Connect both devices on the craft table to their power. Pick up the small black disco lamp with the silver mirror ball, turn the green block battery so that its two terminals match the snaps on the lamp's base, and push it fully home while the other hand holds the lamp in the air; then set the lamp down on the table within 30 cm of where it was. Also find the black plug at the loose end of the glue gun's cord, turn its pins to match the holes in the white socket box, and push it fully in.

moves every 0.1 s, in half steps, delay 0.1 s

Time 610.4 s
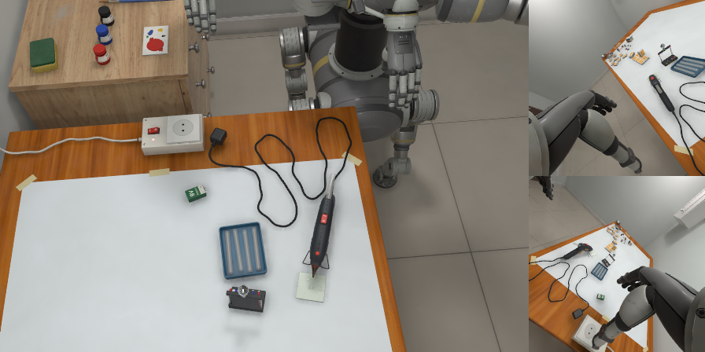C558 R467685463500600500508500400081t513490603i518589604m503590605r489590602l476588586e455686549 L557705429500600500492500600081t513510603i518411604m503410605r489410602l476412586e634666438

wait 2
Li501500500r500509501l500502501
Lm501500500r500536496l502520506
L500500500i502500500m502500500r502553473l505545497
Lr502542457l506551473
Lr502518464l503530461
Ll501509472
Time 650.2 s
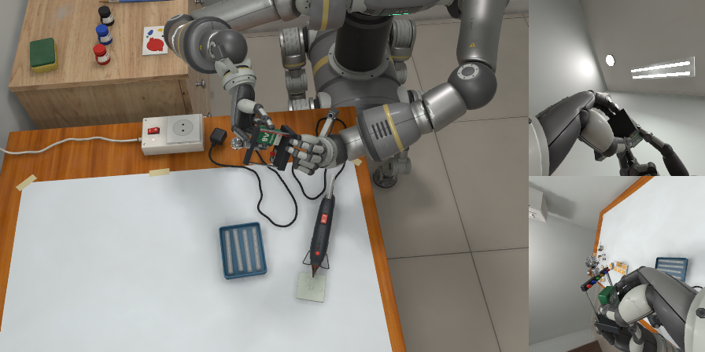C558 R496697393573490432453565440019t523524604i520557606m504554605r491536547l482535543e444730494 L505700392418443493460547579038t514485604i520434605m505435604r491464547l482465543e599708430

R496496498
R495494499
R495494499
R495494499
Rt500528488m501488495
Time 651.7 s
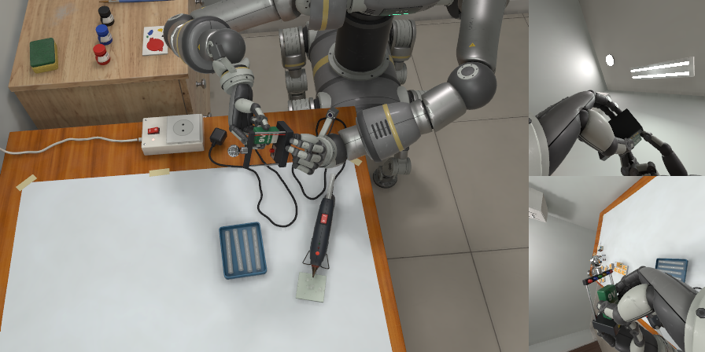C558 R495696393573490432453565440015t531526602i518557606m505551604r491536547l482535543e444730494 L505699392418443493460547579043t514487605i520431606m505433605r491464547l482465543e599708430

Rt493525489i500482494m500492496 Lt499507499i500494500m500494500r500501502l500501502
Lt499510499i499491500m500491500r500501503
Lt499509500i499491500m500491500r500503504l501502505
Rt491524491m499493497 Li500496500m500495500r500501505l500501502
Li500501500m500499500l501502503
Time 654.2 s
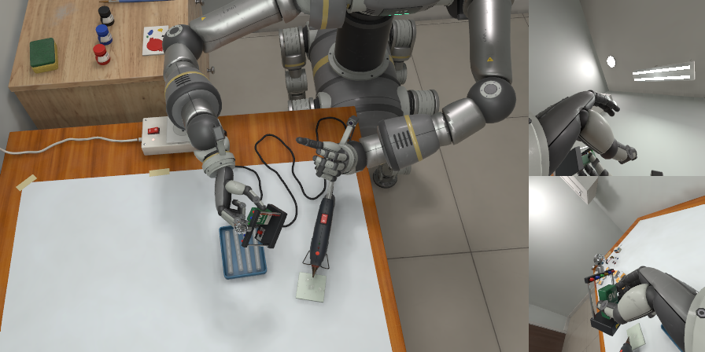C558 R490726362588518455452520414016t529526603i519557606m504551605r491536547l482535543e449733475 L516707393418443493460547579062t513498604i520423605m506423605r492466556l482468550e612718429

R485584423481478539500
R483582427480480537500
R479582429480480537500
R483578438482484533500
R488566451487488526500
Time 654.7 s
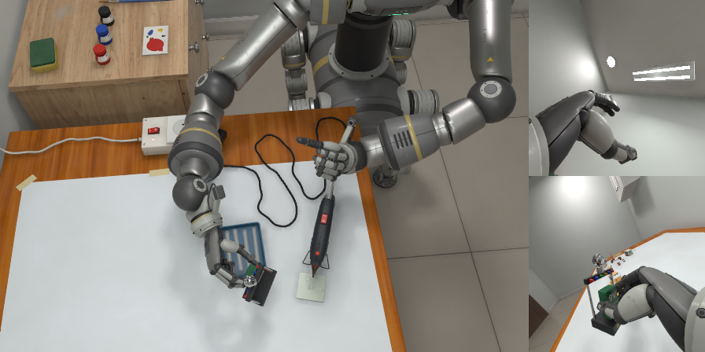C558 R486749342586540467469490406016t528525603i519557606m504551605r491536547l482535543e469745453 L516707393418443493461547579062t513498604i520423605m506423605r492466556l482468550e611718429

R491554473494492517500
R494544490
R496536498499500503500
R499526498
R500514500
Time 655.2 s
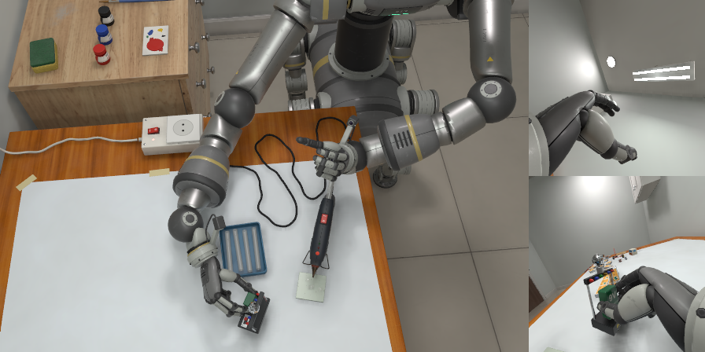C558 R485763337583547470475483405017t528525603i519557606m504552605r491536547l482535543e477744446 L516707393418443493460547579062t513498604i520423605m506423605r492466556l482468550e612718429

hold
R498500501
hold
hold
R502504503492500507500
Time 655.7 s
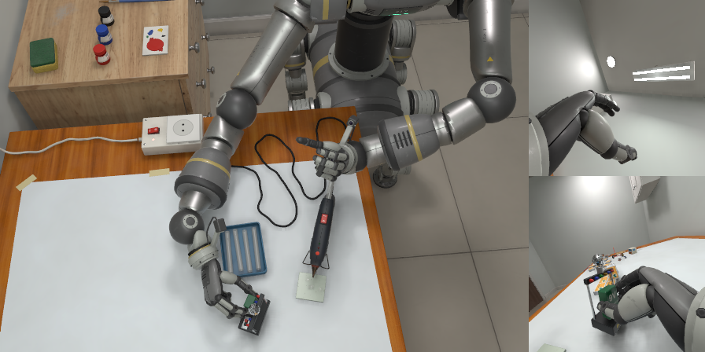C558 R485764337583547470475483405017t528525603i519557606m504552605r491536547l482535543e477744446 L516707393418443493461547579062t513498604i520423605m506423605r492466556l482468550e611718429

R503508505485500511500
R504510507484500512500
R506510506483500510500
R503512505488500507500
R501516502493500504500t493527488i498482494m501491496
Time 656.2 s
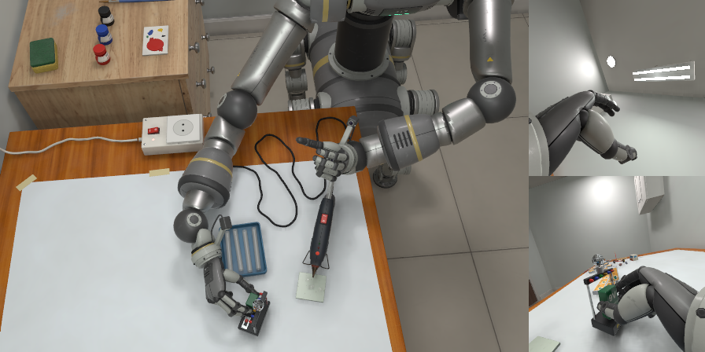C558 R485766338578550463477468408017t528525603i519557606m504552605r491536547l482535543e477750450 L516707393418443493461547579062t513498604i520423605m506423605r492466556l482468550e611718429

R500514500
R501512502
R500508500
hold
R500502500
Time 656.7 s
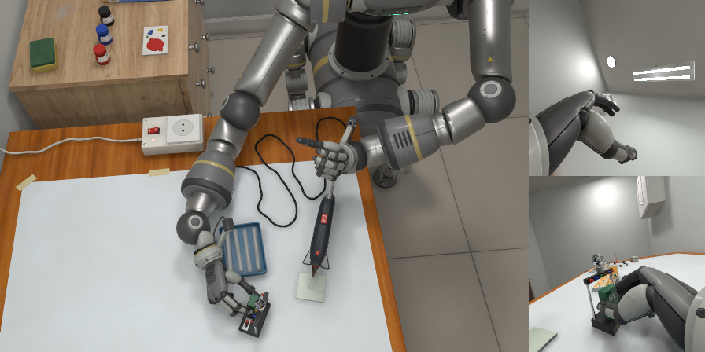C558 R485769338578551462478466409017t528525603i519557606m506552605r491536547l482535543e479750449 L516707393418443493461547579062t513498604i520423605m506423605r492466556l482468550e611718429

hold
hold
Rt496514495i500491498m500495498
Rt500499500i500499500m500499500
R500502500i500501500m500501500
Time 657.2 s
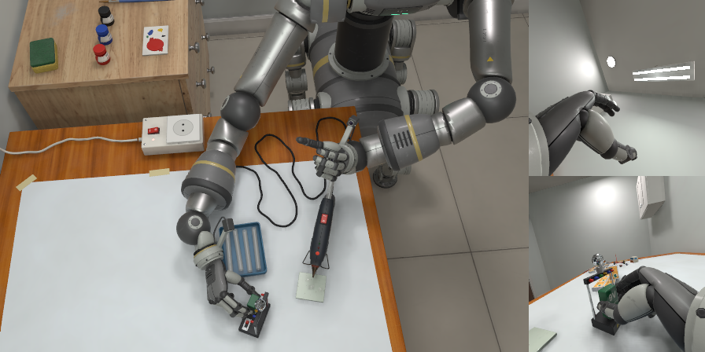C558 R485769338578551462477466409018t529525603i519558606m506552605r491536547l482535543e479750449 L516707393418443493460547579062t513498604i520423605m506423605r492466556l482468550e611718429

Rt499500500
Rt499500500i499501500m500501500
Rt499500500m500501500
Rt498496500i500504499m500505499
Rt493491501i501506499m500509500r500499504l500499501
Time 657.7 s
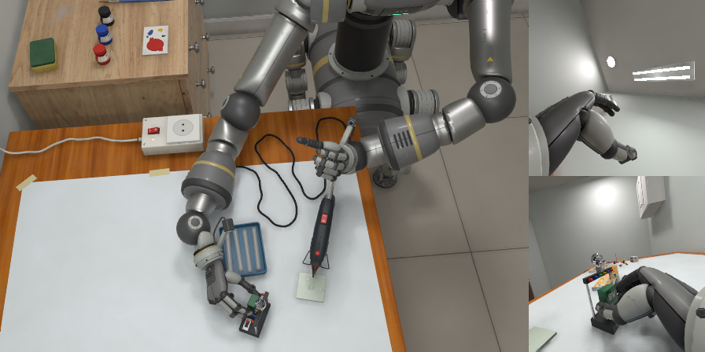C558 R485770338578551462478466409022t529523603i518560606m506555605r491536547l482535543e479750449 L516707393418443493461547579062t513498604i520423605m506423605r492466556l482468550e611718429

Rt487488501i501508499m500511500r500499503l500498505
Rt488489501i501509500m500511500r501498504l500499503
Rt492491500i501509500m500510500r500499504
Rt496494500i501505500r500500504l501500501
Ri500501500
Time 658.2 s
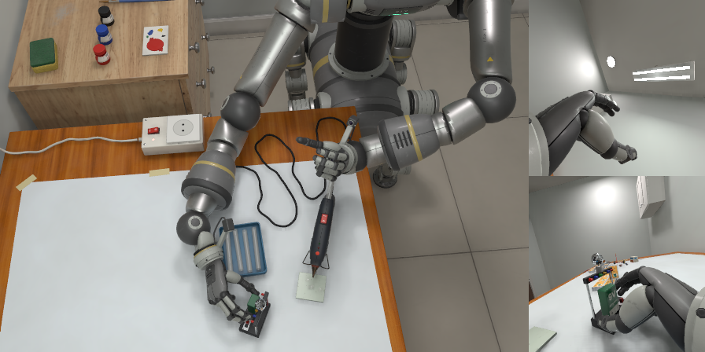C558 R485770338578551462478466409051t515508604i520572605m506571605r492534553l481533546e479750449 L516707393418443493461547579062t513498604i520423605m506423605r492466556l482468550e611718429

Rt498499500r500500502l500500501
Rt499500500l500500501
Rl500500501
R498498501l500500501
R491494505l500500501
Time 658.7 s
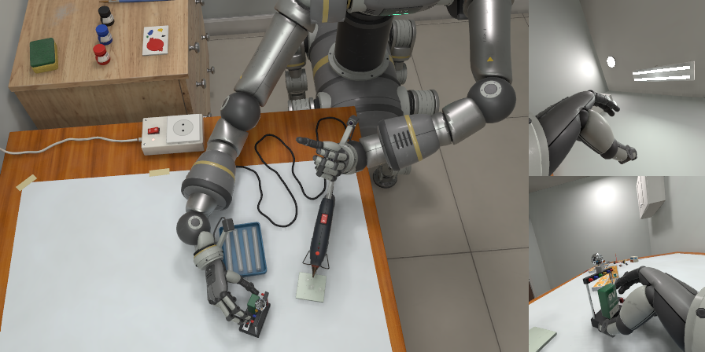C558 R485769338578551462478466409054t513506604i520572606m506572605r492534555l482533548e479750449 L516707393418443493461547579062t513498604i520423605m506423605r492466556l482468550e611718429

R480488509l500500501
R467478515
R451468524l501500501
R438460532
R436442533
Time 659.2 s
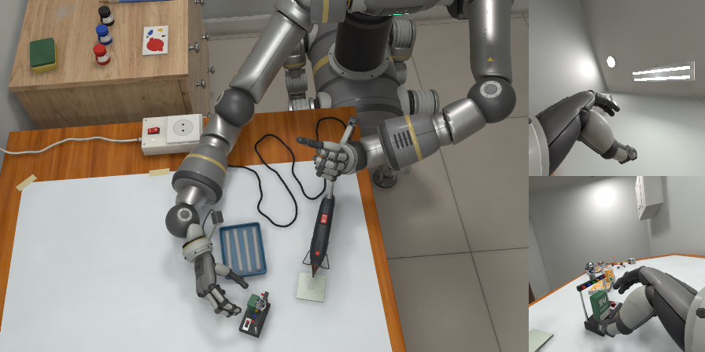C558 R475762343578551462478466409054t513506604i520572606m506572605r492534556l482533549e472748454 L516707393418443493461547579062t513498604i520423605m506423605r492466556l482468550e612718429

R444416528e450464525
R468408537500494507500
R500418563497482518500
R522442589497472527500
R528460607496466533500
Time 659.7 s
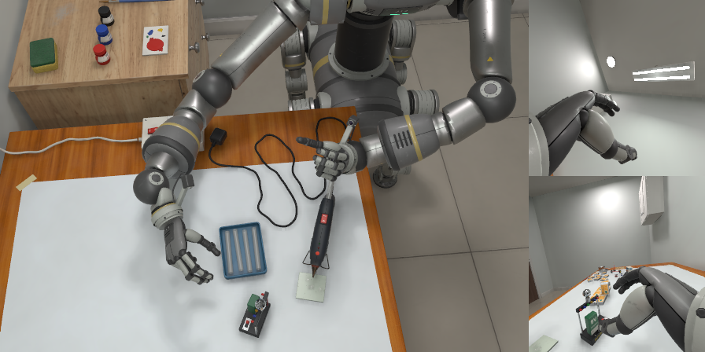C558 R468743356575557468489464408054t513506604i520572606m506572605r492534556l482533550e457741466 L516707393418443493461547579062t513498604i520423605m506423605r492466556l482468550e611718429

R526474617495462535500
R521484620493462536500e452466584
R517492620493462536500
R511502621495460535500
R504512623496460537500
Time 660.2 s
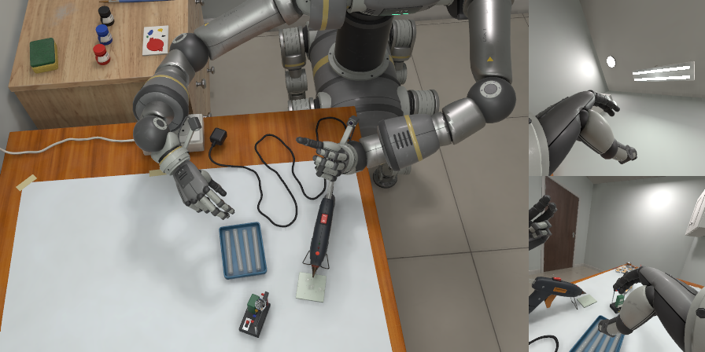C558 R474738388559580488533463413054t513506604i520572606m506572605r492534556l482533550e445733489 L516707393418443493461548579062t513498604i520423605m506423605r492466556l482468550e611718429

R499520621494460538500
R492528618495462535500
R484536616495462535500
R479544614496462537500
R476550614496462537500
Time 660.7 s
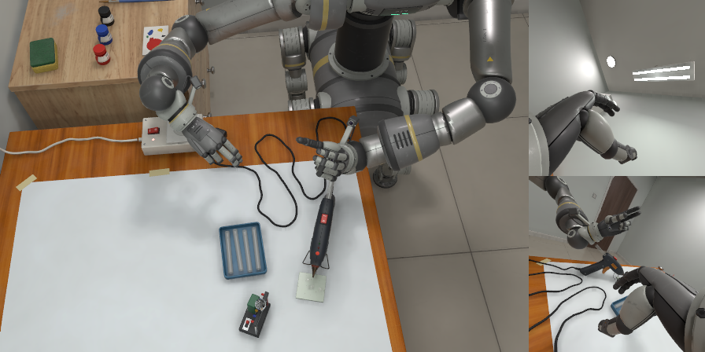C558 R472746421530595500571478434054t513506604i520572606m506572605r492534556l482533550e448741507 L516707393418443493461547579062t513498604i520423605m506423605r492466556l482468550e611718429

R474548603496466533500
R473544585496470528500
R477536564497478523500e514508547
R483526547499484514500e504490542
R491514528501490509500e498484529
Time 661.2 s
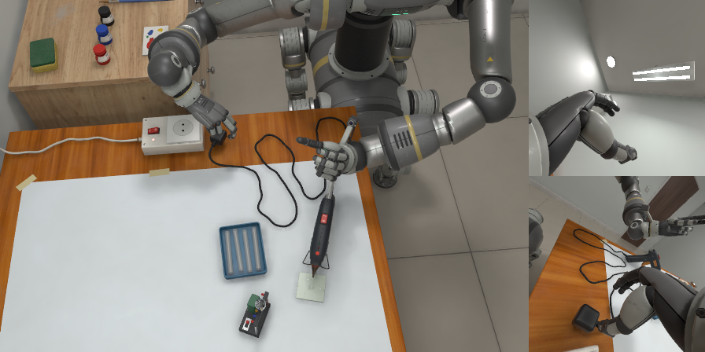C558 R465758445503600501590498457054t513506604i520572606m506572605r492534556l482533550e452745522 L516707393418443493461547579062t513498604i520423605m506423605r492466556l482468550e612718429

R497506511e498490513
R498502501
R497500499500500500500
hold
R500506500t500504500i500497500m500497500
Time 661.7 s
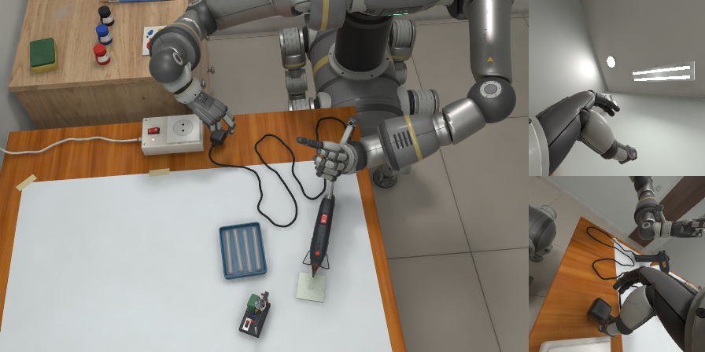C558 R464758446501600501591500459054t513506604i520572606m506572605r492534556l482533550e452744523 L516707393418443493460547579062t513498604i520423605m506423605r492466556l482468550e612718429

R500518500i500499500m500498500
R500528500500498500500t500514499i500494500m499494499r500500498l500500499
R499534498499498498500t500501500i500498500m500498500r500501500l500500501
R499534498t500507500i500496500m500496500r500500499l500499500
R498528501t500495501i500501500m500501501r500500501l500500501
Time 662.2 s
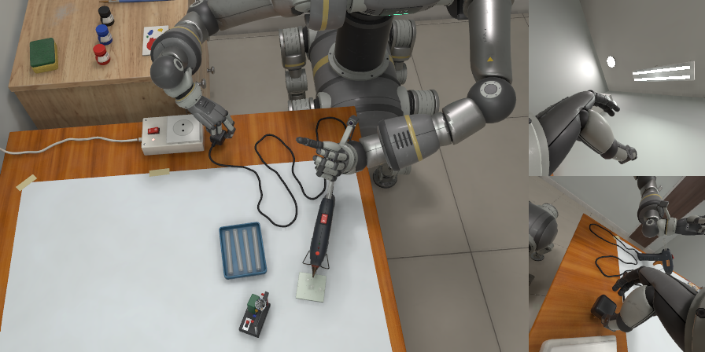C558 R464765446501600501592499460042t513514604i520568606m505568605r492534555l482533550e453746525 L516707393418443493461547579062t513498604i520423605m506423605r492466556l482468550e612718429

R500520500t500496500
R500514500
R500508500
hold
hold
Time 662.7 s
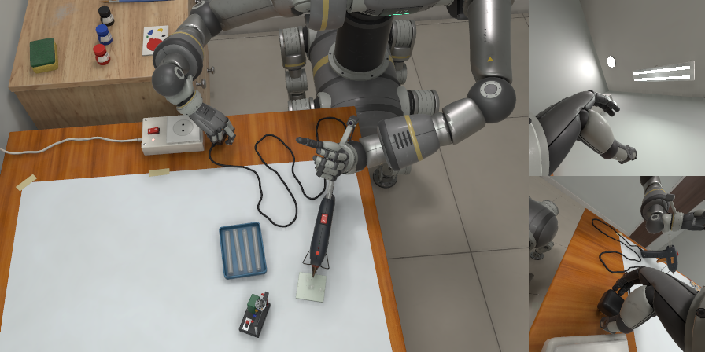C558 R464769446501600500592499460046t513510604i520569606m505569606r492534556l482533550e454747525 L516707393418443493461547579062t513498604i520423605m506423605r492466556l482468550e612718429

Rt500502500i500498500m500498500
Rt500506500i500495500m500495500
Rm500494500
Rt500505500i500495500m500494500
Rt500504500i500495500m500494500
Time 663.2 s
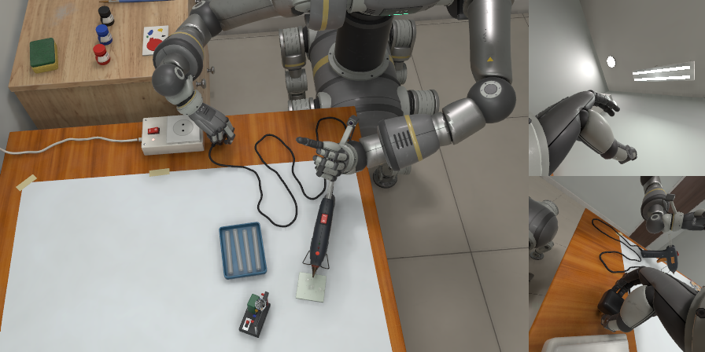C558 R464769446501600500592499460036t513515604i520564606m505563606r492534556l482533550e454747525 L516707393418443493461547579062t513498604i520423605m506423605r492466556l482468550e612718429

Rt500504500i500494500m500494500
Rt500499500i500494500m500499500
Rt500505499i500497499m500496498
Rt501518496i499493498m500491497r500500498l500500498
Rt503530491i499488496m500487495
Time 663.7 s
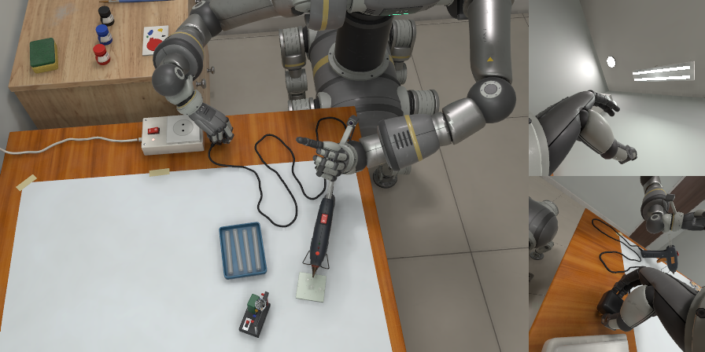C558 R464769446501600500592499460030t513516604i520559605m505559605r492534555l482533550e454747525 L516707393418443493461547579062t513498604i520423605m506423605r492466556l482468550e612718429

Rt503532489i499486496m499485494r500500497l501500498
Ri498485496m499484494l501500498
Rt503531489r500500498
Rr500500498l500500498
Ri499484495r500500498l500500498
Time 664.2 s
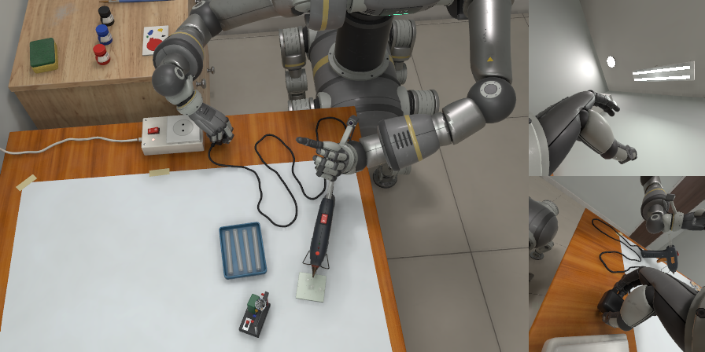C558 R464769446501600500592499460028t513518604i519559605m505559605r492534552l482533547e454747525 L516707393418443493461547579062t513498604i520423605m506423605r492466556l482468550e612718429

R500496500
R500480500r500500498l500501498
R500462500
R497440499500504500500
R495424499500510500500r500501498l500501499
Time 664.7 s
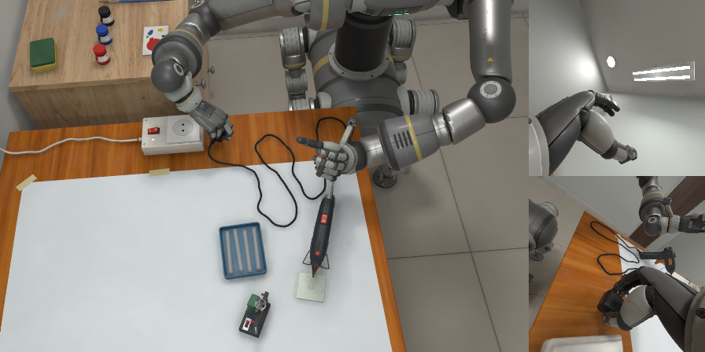C558 R464763446502600500591499459028t513518604i520559605m505559605r492534549l482534544e453745524 L516707393418443493461547579062t513498604i520423605m506423605r492466556l482468550e612718429

R489422497500526500500
R482428497501540502500
R474440499501548502500
R470452501500548500500r499501499l500500499
R469466502500548500500
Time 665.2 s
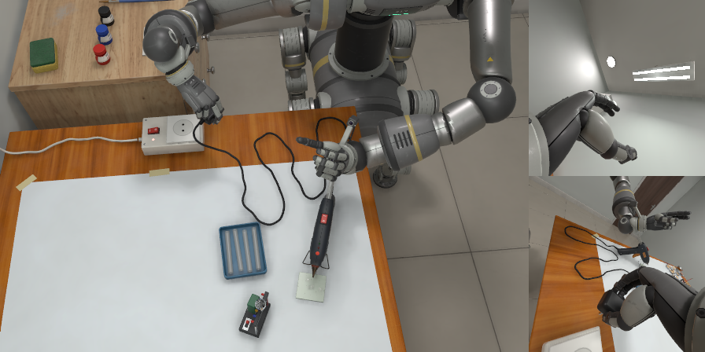C558 R459744446501600500574500433028t513518604i520559605m505559605r492535547l482535543e451742523 L516707393418443493460547579062t513498604i520423605m506423605r492466556l482468550e612718429

R465480504500548500500
R463496508500548500500
R460508512500548500500
R460524514500548500500
R458534515501548502500
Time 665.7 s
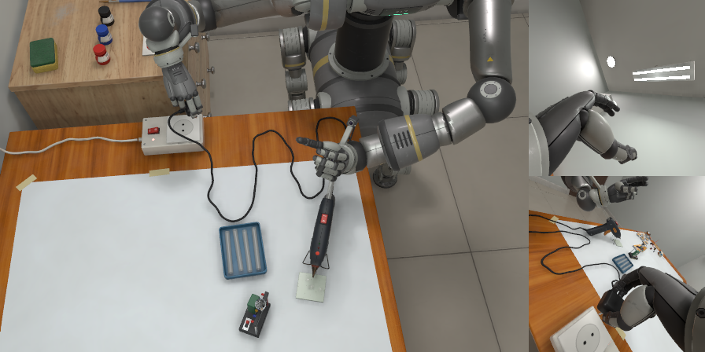C558 R448743448501600500532499405028t513518604i520558605m505559605r491535547l481535542e455746529 L516707393418443493461547579062t513498604i520423605m506423605r492466556l482468550e612718429

R463538517501540502500
R473536513499530503500
R483538507498516501500
R494538501500506500500
R498530501
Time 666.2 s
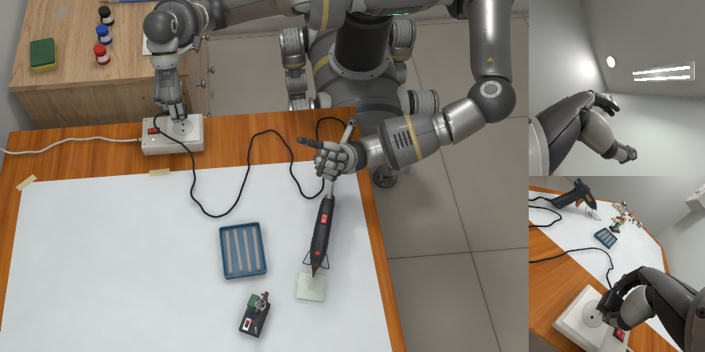C558 R441754451500600500508500400028t513518604i520558605m505559605r491535547l481535542e461751535 L516707393418443493461547579062t513498604i520423605m506423605r492466556l482468550e612718429

R500518500
R500508500
hold
hold
hold
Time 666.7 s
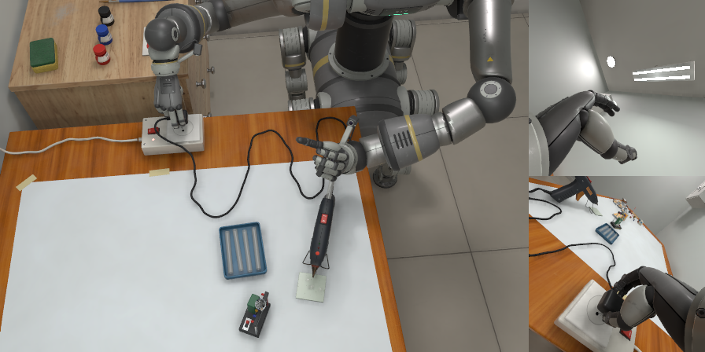C558 R441756451500600500508500400028t513518604i520558605m505559605r491535547l481535542e462752536 L516707393418443493461547579062t513498604i520423605m506423605r492466556l482468550e612718429

R503504498500502504500
R505510497501504506500
R503510498500504504500
R500508500
R500508500
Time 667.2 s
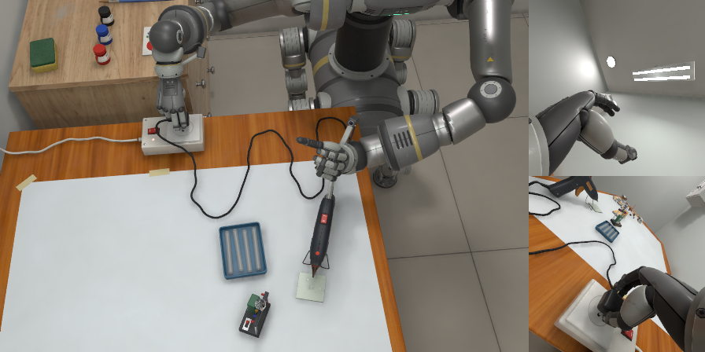C558 R442758450497600500506500400028t513518604i520558605m505559605r491535547l481535542e463752537 L516707393418443493460547579062t513498604i520423605m506423605r492466556l482468550e612718429

R500510500
R500514500
R500516500
R500514500
hold
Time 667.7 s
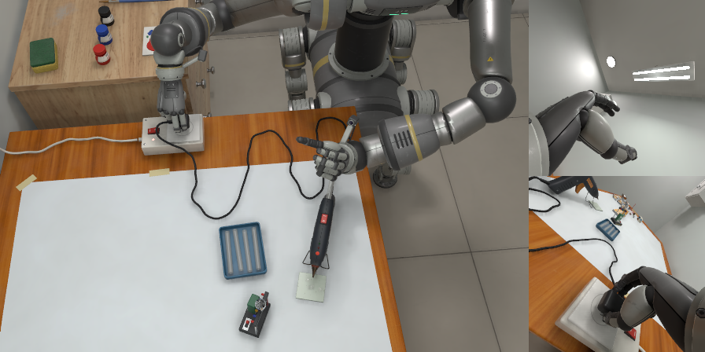C558 R442760451497600500506500400028t512518604i520558605m505558605r491535547l481535542e464753537 L516707393418443493460547579062t513498604i520423605m506423605r492466556l482468550e612718429

hold
hold
R500512500t505536484i498482494m499482493r500501500
R500522500t506543478i497478492m499478490
R500526500t507544477
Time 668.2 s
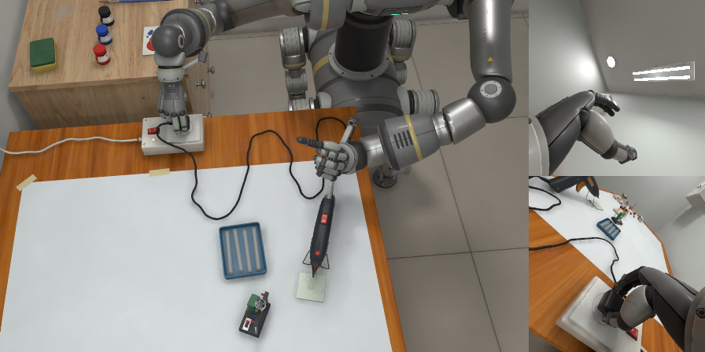C558 R442762451497600500506500400028t512518604i520558605m505558605r491536547l481535542e465754538 L516707393418443493460547579062t513498604i520423605m506423605r492466556l482468550e611718429

R500530500
R500536500t506543478i499477491m499477489
R500540500
R500534500
R500536500
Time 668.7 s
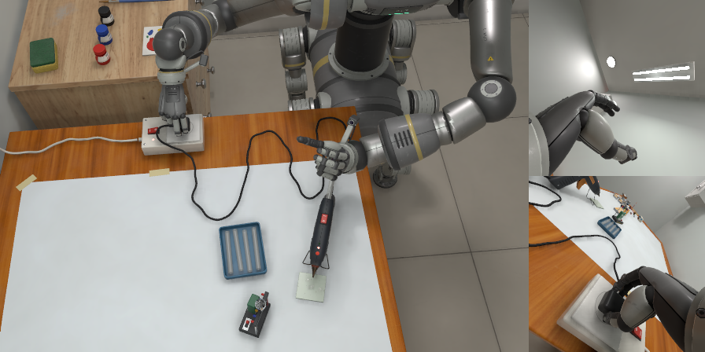C558 R442764450496600499506499400027t512517604i522557605m505557604r491536547l481535542e466755538 L517707393418443493460547579062t513498604i520423605m506423605r492466556l482468550e611718429

hold
hold
R501528502
R501518502
R501510502
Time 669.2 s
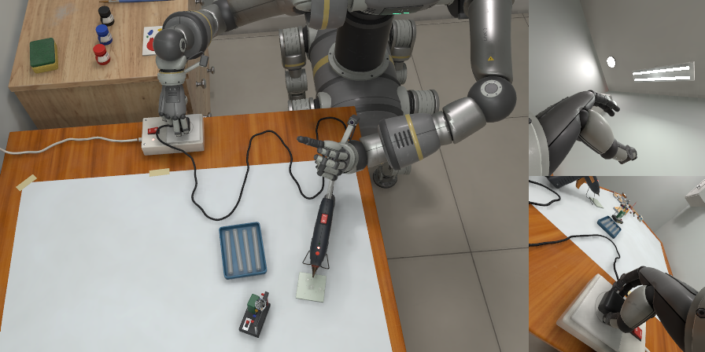C558 R442764450496600499506500400027t512517604i522556604m505557604r491536547l481535542e465754538 L516707393418443493460547579062t513498604i520423605m506423605r492466556l482468550e611719429

R501504502
R501500502
R501496502
hold
R501496502
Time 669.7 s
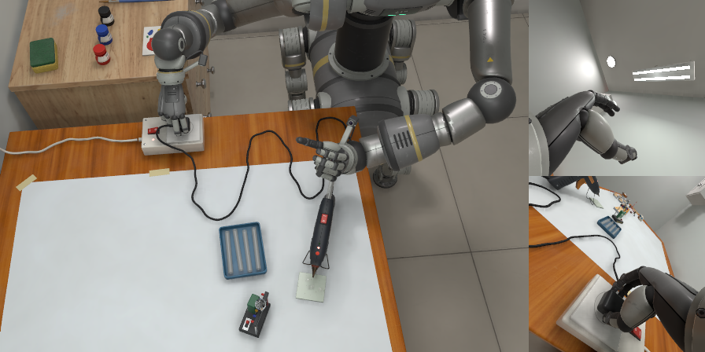C558 R441763450497600500506500400027t512517604i522557605m505557605r491536547l481535542e465754538 L516707393418443493461547579062t513498604i520423605m506423605r492466556l482468550e612718429

hold
hold
R503498501t502525493i497489497m499488496
R503500501t499500500i500499500m500499500
Rt500499500i501500500m500501500
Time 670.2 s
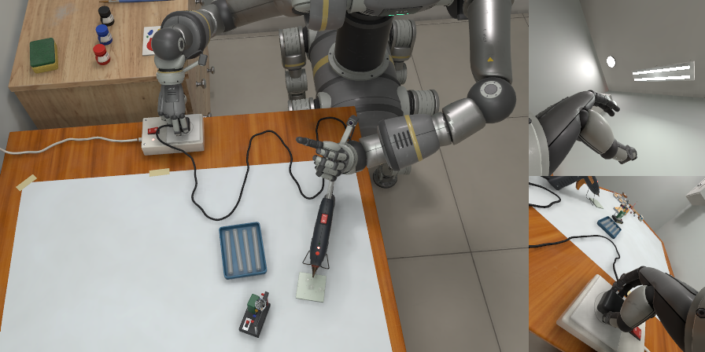C558 R442763450497600500506500400029t512516604i521558605m505558605r491536547l481535542e465754538 L516707393418443493461548579062t513498604i520423605m506423605r492466556l482468550e612718429

R501500502i501501500
R501488502t501500500
R501474502i500501500m500501500
R501452502t500496499i500504499m500504499
R504434502t500494500i499509500m500509500r500500501l500499501
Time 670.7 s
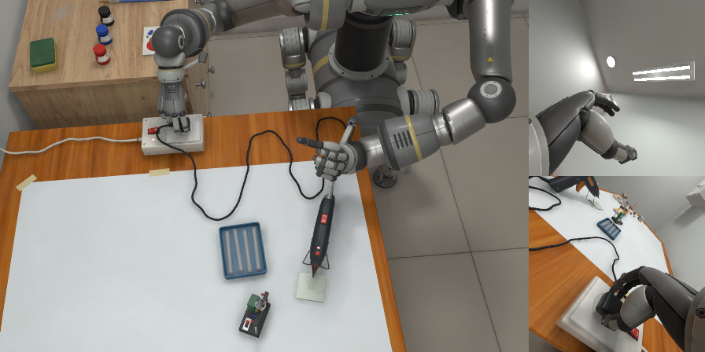C558 R442757451497600500506500400035t513514604i522561605m505561605r491536547l481535542e463752537 L516707393418443493461548579062t513498604i520423605m506423605r492466556l482468550e612718429

R518424510t500493500i498511500m500511500r500498505l501498504
R534420522t500493500i498511500m500511500r500499504l500499503
R538432526t500492500i499510500m500509500r500499505l501499505
R534450522i499505500m500505500r500499504
R526466517t500497500l501500503
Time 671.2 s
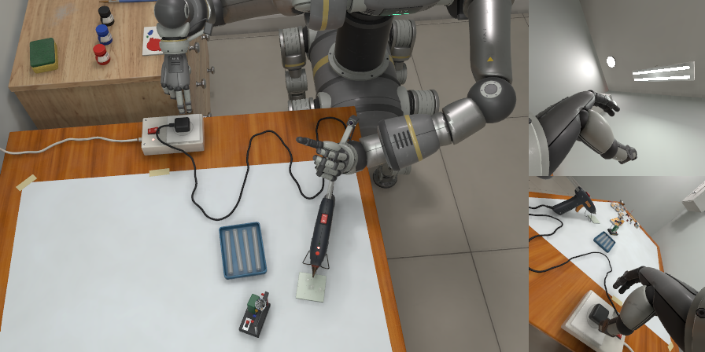C558 R450738456497600500506500400061t512503604i520577605m505576605r491534553l482533548e458747535 L516707393418443493460548579062t513498604i520423605m506423605r492466556l482468550e612718429

R519476512r500500502e494486506
R510488506l500500501
Rr500500501
hold
hold
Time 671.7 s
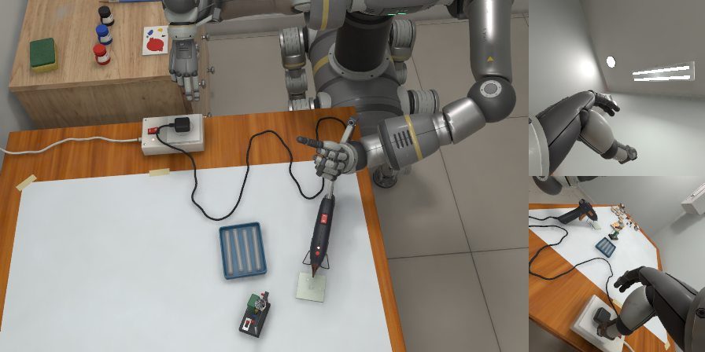C558 R452735457497600500506500400062t512502604i520576605m505577605r491534555l482533550e457745536 L516707393418443493461547579062t513498604i520423605m506423605r492466556l482468550e611718429

hold
hold
R500500500
hold
hold
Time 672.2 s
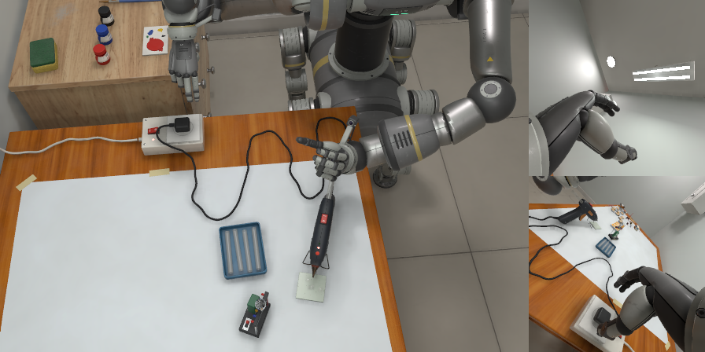C558 R452735457497600500506500400062t512502604i520576605m505577605r491534555l482533550e457745536 L516707393418443493461547579062t513498604i520423605m506423605r492466556l482468550e611718429

hold
hold
hold
hold
hold
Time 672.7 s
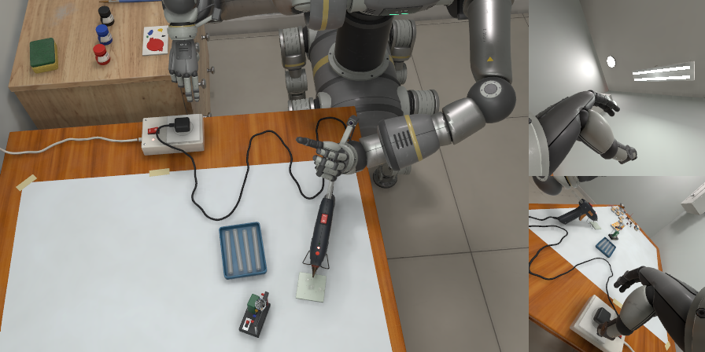C558 R452735457497600500506500400062t512502604i520576605m505577605r491534555l482533550e457745536 L516707393418443493461547579062t513498604i520423605m506423605r492466556l482468550e611718429

hold
hold
hold
hold
hold
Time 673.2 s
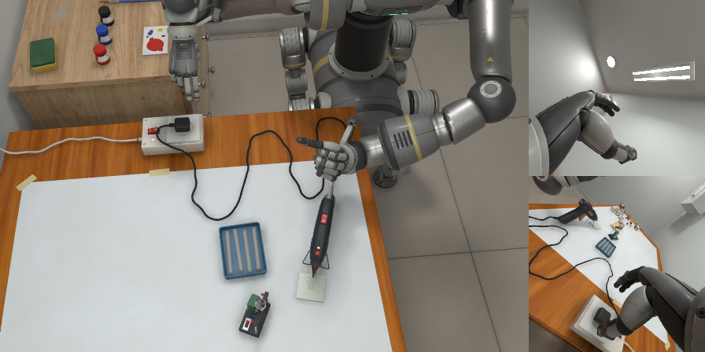C558 R452735457497600500506500400062t512502604i520576605m505577605r491534555l482533550e457745536 L516707393418443493461547579062t513498604i520423605m506423605r492466556l482468550e611718429

done
